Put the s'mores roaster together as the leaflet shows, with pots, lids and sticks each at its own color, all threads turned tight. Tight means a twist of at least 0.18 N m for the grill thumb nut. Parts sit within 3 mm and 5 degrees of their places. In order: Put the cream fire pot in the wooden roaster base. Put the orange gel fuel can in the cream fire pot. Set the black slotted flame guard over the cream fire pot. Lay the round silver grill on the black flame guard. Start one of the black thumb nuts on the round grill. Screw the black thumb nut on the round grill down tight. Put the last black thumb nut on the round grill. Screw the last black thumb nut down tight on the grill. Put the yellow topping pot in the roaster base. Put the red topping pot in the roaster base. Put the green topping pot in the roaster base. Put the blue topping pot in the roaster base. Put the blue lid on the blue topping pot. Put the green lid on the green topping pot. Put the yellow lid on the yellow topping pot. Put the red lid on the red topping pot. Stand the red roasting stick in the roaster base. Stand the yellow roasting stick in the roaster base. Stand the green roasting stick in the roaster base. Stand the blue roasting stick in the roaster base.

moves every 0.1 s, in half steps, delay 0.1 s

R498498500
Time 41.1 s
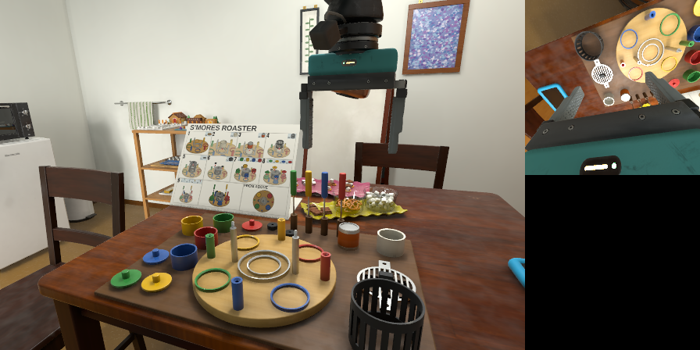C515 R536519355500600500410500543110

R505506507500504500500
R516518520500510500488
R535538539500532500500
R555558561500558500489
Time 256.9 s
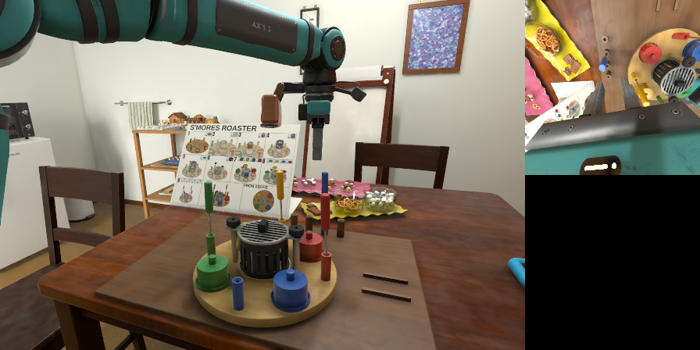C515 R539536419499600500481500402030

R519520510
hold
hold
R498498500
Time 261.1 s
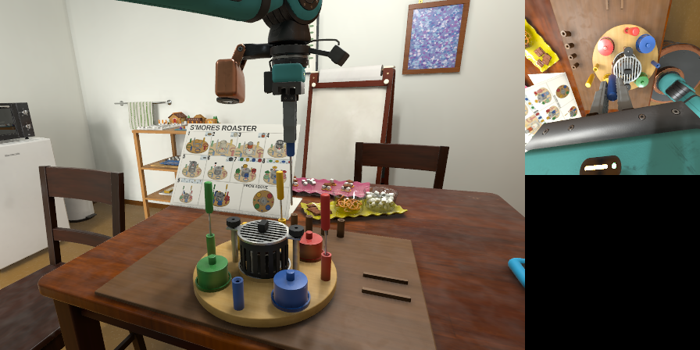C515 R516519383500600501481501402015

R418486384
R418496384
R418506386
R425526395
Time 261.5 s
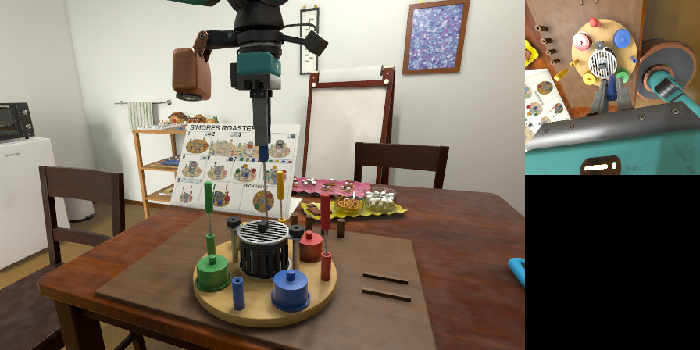C515 R502518363500600501481501402015

R434544410
R454556435
R471554461
R488536483
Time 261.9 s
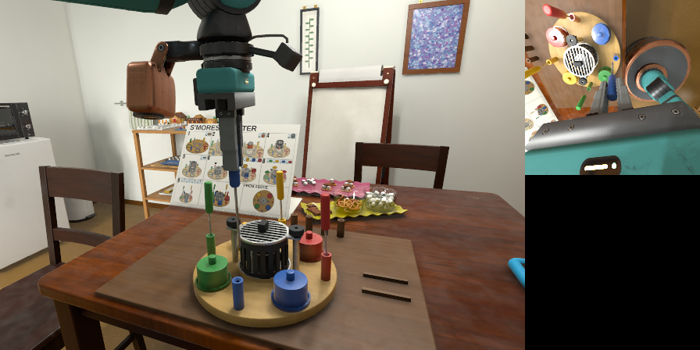C515 R493526351500600500481500402015

R495518491
hold
R498500498
hold
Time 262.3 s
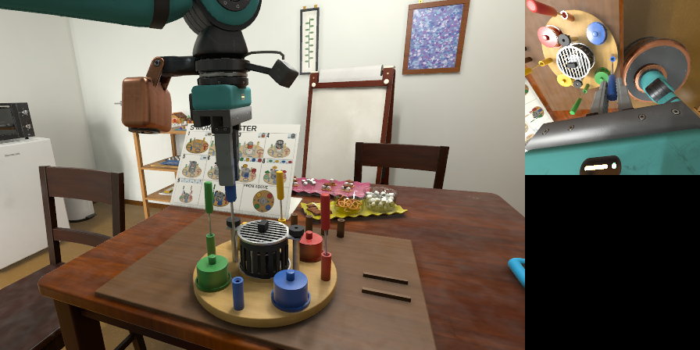C515 R493528350500600500481500402015

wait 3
R500500498
hold
hold
R500512496
R502526496
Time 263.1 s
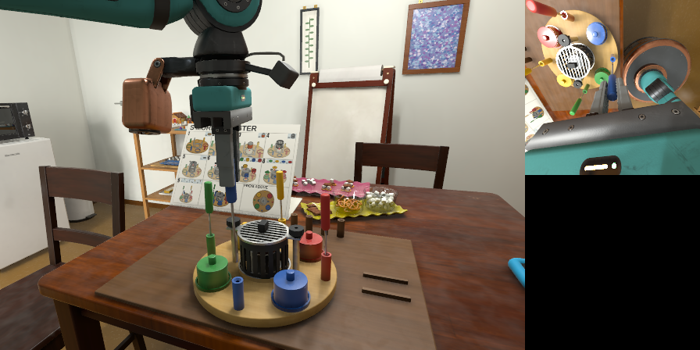C515 R493529350500600500481500402015

R503538494502500502500
R502542496
R500538496
R500536496
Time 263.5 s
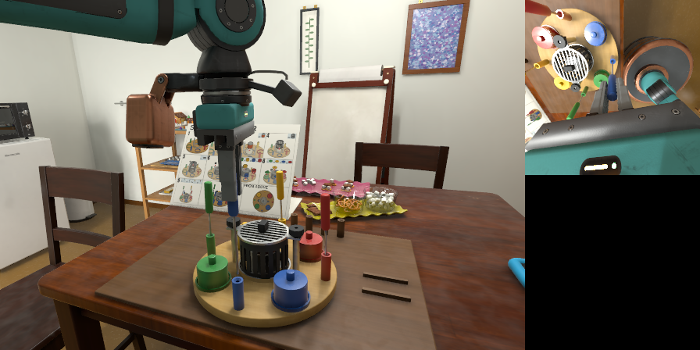C515 R494535350499600501481500402015

R500540498
R498548498
R498554498
R498550498
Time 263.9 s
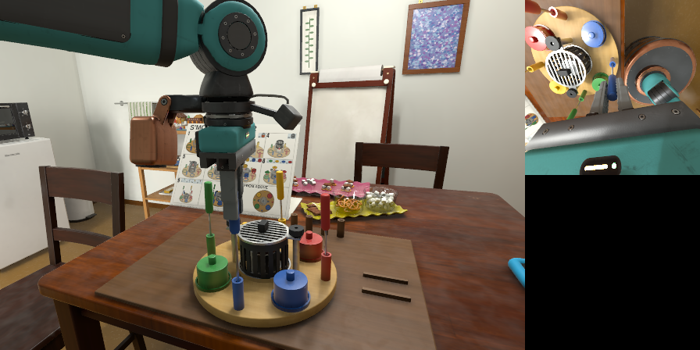C515 R494542350499600501481500402015

R498540498
R500528498
R500516498
hold
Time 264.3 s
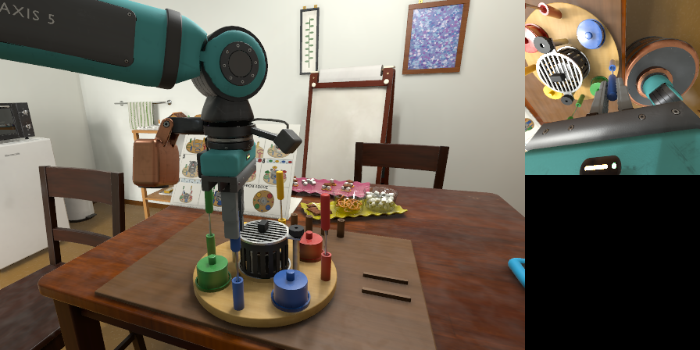C515 R494549349499600501481501402015

R498502500
hold
hold
R498502498500500500511
hold
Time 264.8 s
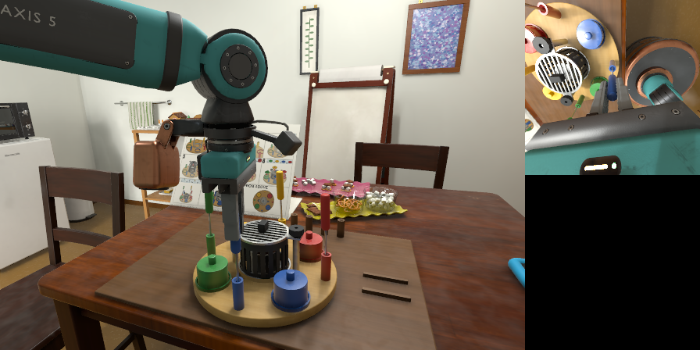C515 R494549349499600500481500402015

hold
hold
R498488500
R500474500
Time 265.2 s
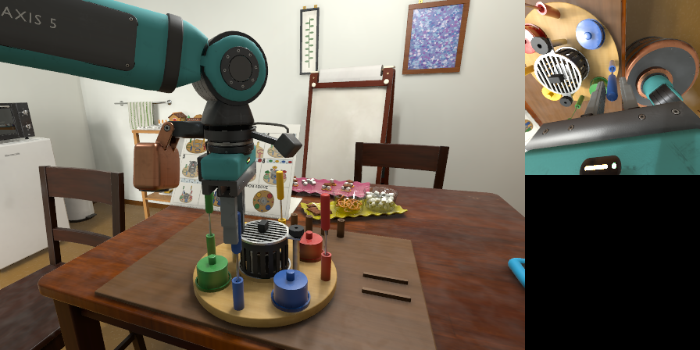C515 R494549349499600500481500402026

R500452500
R498428498
R492410495500500500525
R483396490
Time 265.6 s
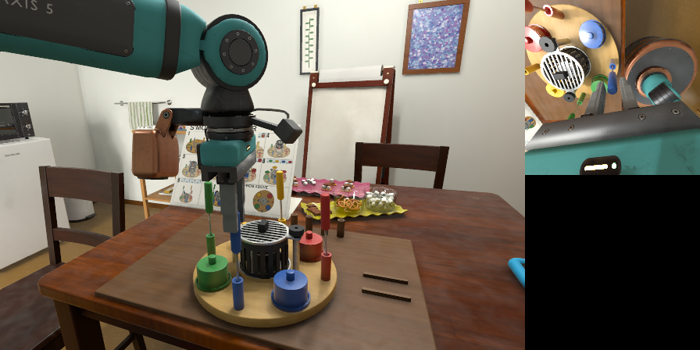C515 R494544350499600500481500402026

R469394483500500500540
R458398478500500500540
R454412476500500500540
R460432478
